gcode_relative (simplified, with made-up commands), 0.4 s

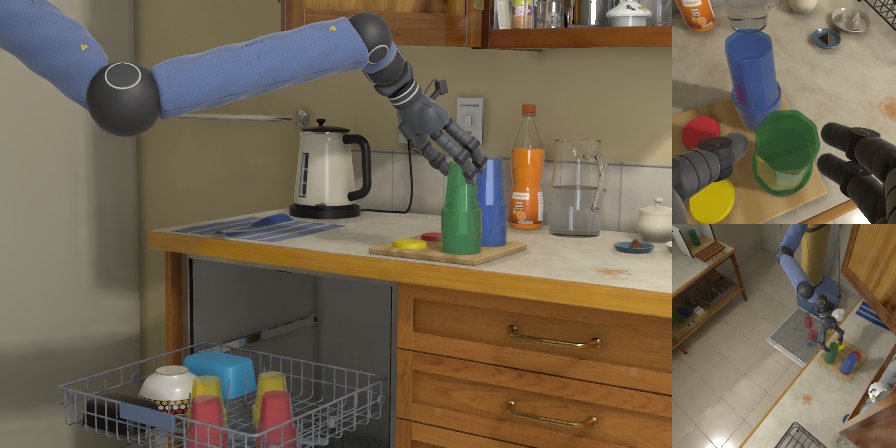R 825 -898 521, 65 -17 -74, -25 -97 1, 62, tips 0 -43 176, 15 42 178, -15 42 178. Base. Camera -793 -2106 694, 72 68 -14, 69 -73 1

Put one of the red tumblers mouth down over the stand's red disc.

G91 G1 X-50.7 Y22.6 Z34.5 A0.0 B0.7 C1.4 S63.7
